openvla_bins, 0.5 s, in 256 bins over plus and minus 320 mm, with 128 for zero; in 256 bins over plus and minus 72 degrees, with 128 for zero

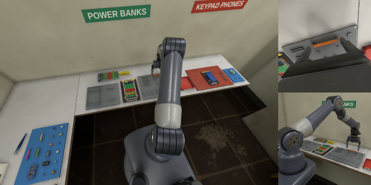R 170 -180 960, 0 56 83, 98 -16 11, 102. Base. Camera 1525, 0 -56 -83

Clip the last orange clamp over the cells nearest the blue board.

128 132 131 128 129 129 236 128 128 128
